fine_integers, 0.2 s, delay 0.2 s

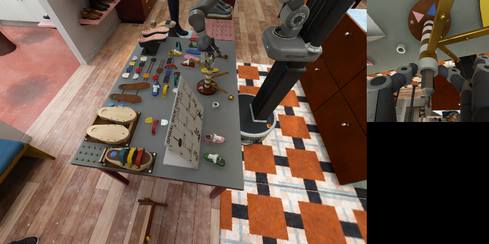R 520 182 226, -38 18 -91, -42 -91 0, 37, tips 0 -32 175, 30 102 174, 0 29 178, -30 95 176. Base. Camera 616 1067 858, 6 -54 -84, -100 -8 -1
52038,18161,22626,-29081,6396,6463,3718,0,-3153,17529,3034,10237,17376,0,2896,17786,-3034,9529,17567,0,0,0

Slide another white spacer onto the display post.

52035,18164,22607,-29086,6402,6465,4613,0,-3668,17533,3034,10538,17259,0,3379,17810,-3034,9493,17582,1,0,3
